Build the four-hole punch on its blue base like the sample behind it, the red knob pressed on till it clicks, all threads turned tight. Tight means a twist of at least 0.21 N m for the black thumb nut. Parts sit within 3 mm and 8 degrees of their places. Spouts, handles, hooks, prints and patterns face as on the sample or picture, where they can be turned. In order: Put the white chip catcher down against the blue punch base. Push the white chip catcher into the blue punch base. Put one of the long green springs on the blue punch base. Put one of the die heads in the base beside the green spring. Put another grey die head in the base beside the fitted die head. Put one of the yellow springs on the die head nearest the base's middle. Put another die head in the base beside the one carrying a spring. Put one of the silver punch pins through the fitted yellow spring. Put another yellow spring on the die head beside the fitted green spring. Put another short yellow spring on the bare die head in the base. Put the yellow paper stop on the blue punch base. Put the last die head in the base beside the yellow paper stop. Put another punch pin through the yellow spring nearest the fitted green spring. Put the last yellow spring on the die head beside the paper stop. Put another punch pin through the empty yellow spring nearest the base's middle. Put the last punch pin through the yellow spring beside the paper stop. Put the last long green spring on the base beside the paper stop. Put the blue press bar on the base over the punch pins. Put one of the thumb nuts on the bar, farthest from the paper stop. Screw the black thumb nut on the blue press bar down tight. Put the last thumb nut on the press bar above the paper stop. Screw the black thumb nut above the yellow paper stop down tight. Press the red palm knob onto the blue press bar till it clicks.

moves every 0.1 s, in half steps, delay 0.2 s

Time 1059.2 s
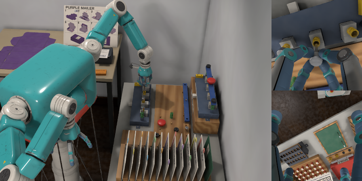C539 R443749473499600500598501519126t500427623i572500623m500572623r428500623e409728419 L520818663500600499457501590014t500513622i515500622m500486622r487500623e481708687

L500514500m503519489
L500512500m503519489
L498508501m503519489
Lm503519489
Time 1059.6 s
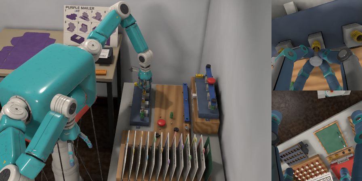C539 R443749473499600500598501519126t500427623i572500623m500572623r428500623e409728419 L520823663500600499457501590014t500513622i515500622m500486622r487500623e485710686

Lm503519489
Lm503519488
Lm503519488
Lt501488493m503519489
L499500498t501488493m503519489
L499506498t501488493m503519489
L500514500t501488493m503519489r517500490
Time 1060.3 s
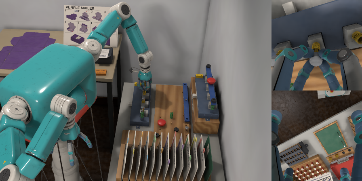C539 R443749473499600500598501519126t500427623i572500623m500572623r428500623e409728419 L520824663500600499457501590014t500513622i515500622m500486622r487500623e485710686

L500518500t501488493m503519489
L498518501t501488493i480500489m503519489
L498510501500498500500t501488493m503519489
Lm503519489
